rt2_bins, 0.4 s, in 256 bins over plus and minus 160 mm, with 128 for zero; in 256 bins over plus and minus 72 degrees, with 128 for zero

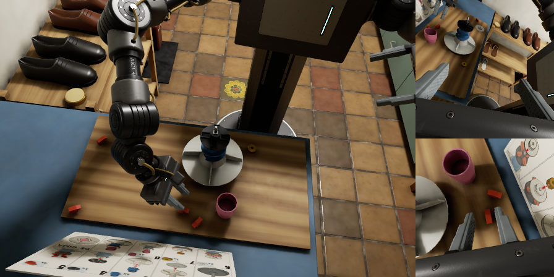R 671 -217 939, 2 52 -86, 100 -6 -1, 32. L 374 188 1183, 4 -87 -49, -96 -17 22, 110. Base. Camera 997 -115 1743, -54 -8 -84, -21 98 5

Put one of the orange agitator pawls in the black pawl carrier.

0 128 128 105 128 128 128 180 128 128 128 128 128 128 0 128 128 128
